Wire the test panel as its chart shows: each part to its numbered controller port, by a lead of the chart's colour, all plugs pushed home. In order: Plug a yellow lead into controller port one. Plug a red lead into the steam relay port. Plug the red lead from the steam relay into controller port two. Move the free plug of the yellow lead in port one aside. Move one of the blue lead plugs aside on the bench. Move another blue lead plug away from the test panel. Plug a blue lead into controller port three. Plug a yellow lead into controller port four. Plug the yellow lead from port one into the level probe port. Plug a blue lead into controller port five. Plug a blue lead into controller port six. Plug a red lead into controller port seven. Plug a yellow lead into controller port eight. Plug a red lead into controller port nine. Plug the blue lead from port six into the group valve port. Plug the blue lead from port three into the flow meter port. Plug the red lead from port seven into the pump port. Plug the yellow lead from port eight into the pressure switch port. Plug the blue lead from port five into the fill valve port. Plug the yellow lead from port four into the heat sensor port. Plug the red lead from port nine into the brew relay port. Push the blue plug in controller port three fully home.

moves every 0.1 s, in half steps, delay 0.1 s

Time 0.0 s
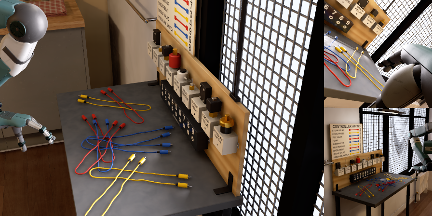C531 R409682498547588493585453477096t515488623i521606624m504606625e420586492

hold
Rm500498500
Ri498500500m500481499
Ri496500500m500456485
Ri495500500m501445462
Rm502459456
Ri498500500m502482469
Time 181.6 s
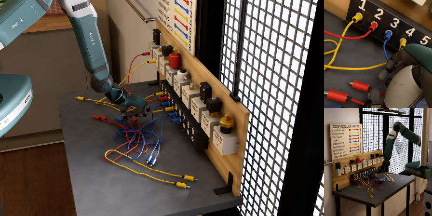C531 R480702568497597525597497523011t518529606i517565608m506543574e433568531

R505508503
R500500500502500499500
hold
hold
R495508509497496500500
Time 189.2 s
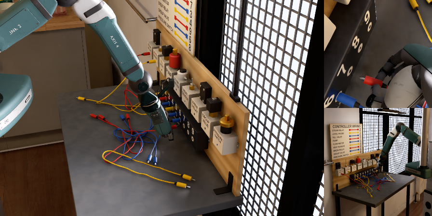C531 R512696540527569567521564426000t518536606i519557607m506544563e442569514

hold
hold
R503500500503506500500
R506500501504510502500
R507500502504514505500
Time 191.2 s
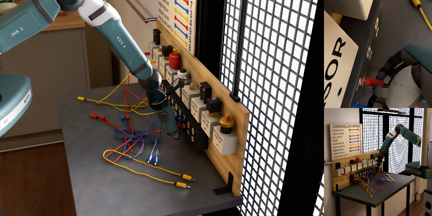C531 R519696542532568566509567427000t516537606i519557607m506544563e443572515

hold
hold
R510498502500498497500
R504498502
R503500500
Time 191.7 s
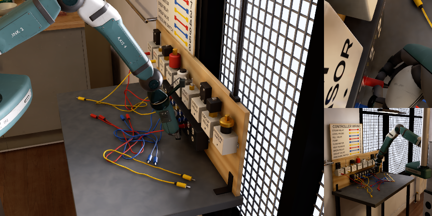C531 R519696542533567566510567427000t515536606i519557607m506544563e444573515

hold
R504498502500498500500t505519489m500501499
hold
Rt504514492i502487493
R503500500t502505498i501495498m500499501
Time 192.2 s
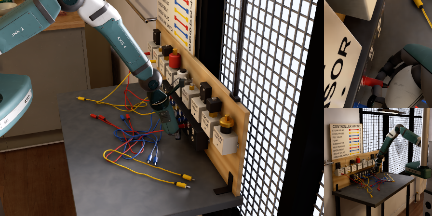C531 R519696542532568566511567427000t516536606i519557607m506545562e444573515

R500500500t500499500i500501500
R500500500t499497501i499503499
R499498498t499495501i499504499
R488486489500502500500t499487500i498513500m500499505
R478474474t500489500m500499507
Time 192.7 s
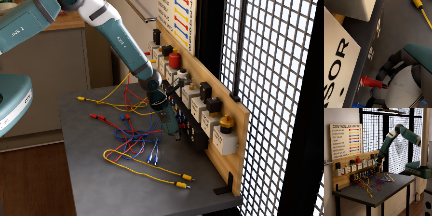C531 R519696541532567566511567427006t516531607i519561607m506544564e443572514

R473470452498498491500t501493500i499508500m500499507
R476476429496494483500t501499499i499502500m500500506
R486492408492488471500m500501504
R496504394485482463500t500501500
R501512388478482461500
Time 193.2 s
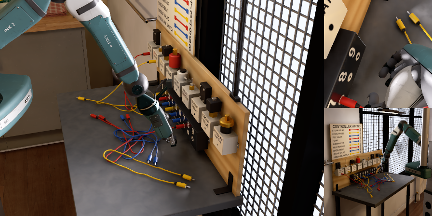C531 R514691525539565566525561425020t517523606i517571607m506543573e439564507

R503514384474484459500m500500501
R503514384470486460500
R503514384465486461500
R504516388462488464500
R503516397462492466500
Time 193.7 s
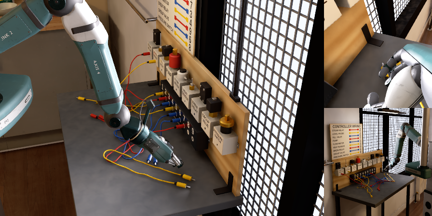C531 R516694497552564556552528419019t516523607i517571607m506544574e444569493

R503520409464494472500
R504526427469496479500
R506536457481498487500
R506540482
R505528496499500498500
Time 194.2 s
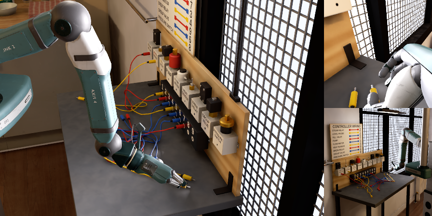C531 R518701479562566542558497419019t516523607i517571607m506544574e450582482

hold
hold
hold
R501504504507502505500
R501512507513506510500
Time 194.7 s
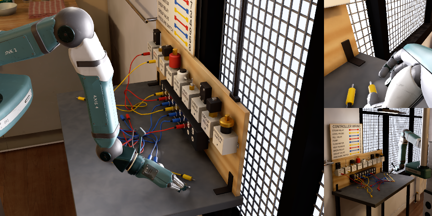C531 R518703479562566542558497419019t516523607i517571607m506544574e451585481

R501522507513506510500
R499528506
R501524507495496497500
R500516510485490489500
R499508506487492490500
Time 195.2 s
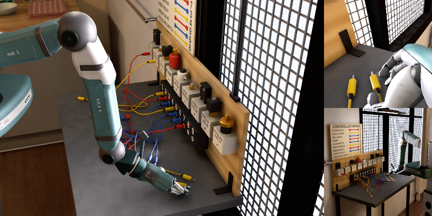C531 R519708481561566545558502418019t516523607i517571607m506544574e453588482

hold
R500502500t500499500
hold
Rt499499500
hold
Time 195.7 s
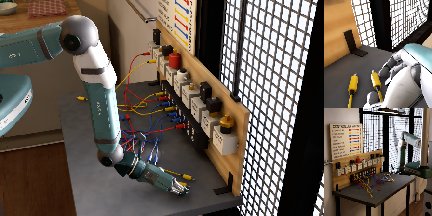C531 R519709482562566543560497420019t517523606i517571607m506544574e454591483

hold
Rt499500500i500499500
R497502497t500504500i501495500
R498502494
R498502494t500504500i501495500
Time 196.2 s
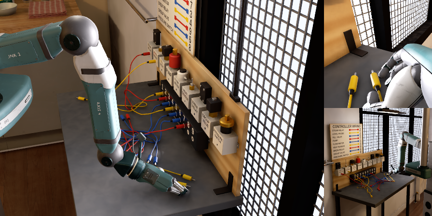C531 R518709481562566543560497420016t518525606i517568607m506544574e454591483

R498500494i500495500
R498500494500502500500t499502500i500495500
R498500494t498497500i500495500
Rt499497500i501495500
R499500498497500500500i501495500
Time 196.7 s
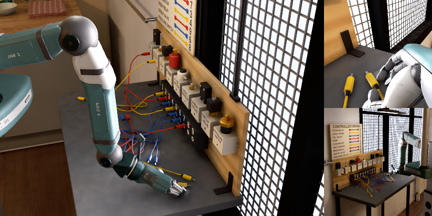C531 R518709480562566543559497419011t518527606i518561608m506543574e454591482

R497500497492496506500i500495500
R495498494486490514500i500495500
R492496491479484525500i501495500
R493496488473478530500i501495500
R494496489469474531500i501495499
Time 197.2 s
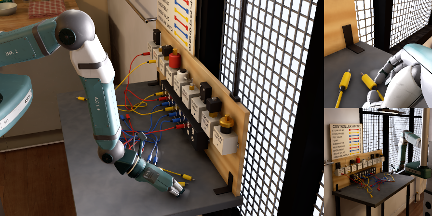C531 R516709478550577539565495424009t518525606i519554608m506543574e452587481

R495498491467468529500i500495499
R496498493465466526500i499500500
R496498493465462524500t499503500i500498499m500500499
R498498494467462522500t500506499i501496498m500500497
R499500496471464521500t500507499i501495497
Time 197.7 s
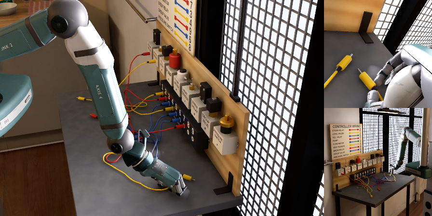C531 R514709475521595522586493449006t518526606i519550608m506544574e449579481

R499500498476468517500t500504499m500500497
R499500498482476512500t500502500i500498499m500500497
R499500498489486506500i501497499m500500497
R500500500m500500497
Rt500502499
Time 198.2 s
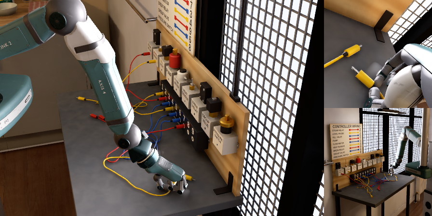C531 R513709474507599509595496469000t518531606i520548607m507544569e448577481

hold
hold
hold
hold
Ri499498498
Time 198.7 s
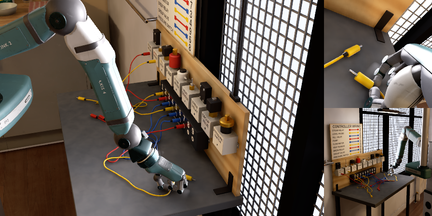C531 R513709474507599509595496469000t518531606i521548607m507544567e448577481

Rt500500499i499505500m500500503
Rt499498500i498513501m500500506
Ri498516501m500500506
Rt500498501i498513501
Ri498506500
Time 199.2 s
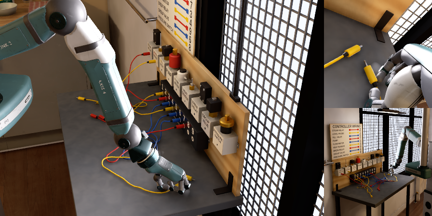C531 R513709474507599509595496469008t517530606i519561608m507543573e448577481

Ri499502500
hold
hold
hold
R500498500503506497500
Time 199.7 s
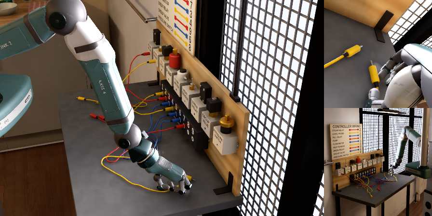C531 R513709474507599509595496469010t518529607i517565608m507544574e448577481

R500492500512516493500
R497486500521530485500
R497484500532542476500
R497488500540548470500
R498496501543548467500
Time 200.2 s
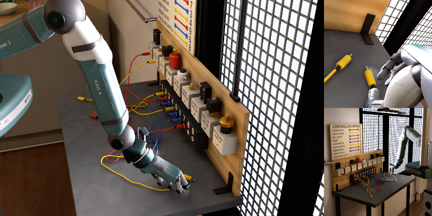C531 R513706475523595523584493447010t518529607i517565608m507544574e447577481

R498500501540542470500
R498500501534532475500
R498500501523522484500
R500500500511510491500
hold
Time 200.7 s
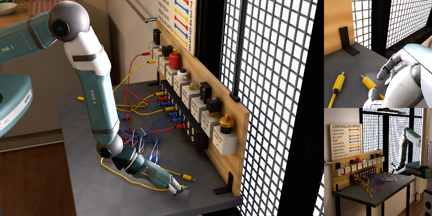C531 R514705476550578538564497423010t518529607i517565608m507544574e449581480

hold
hold
R506502501503502497500
R513504503506504492500
R515510503508506491500
R513514503508504491500
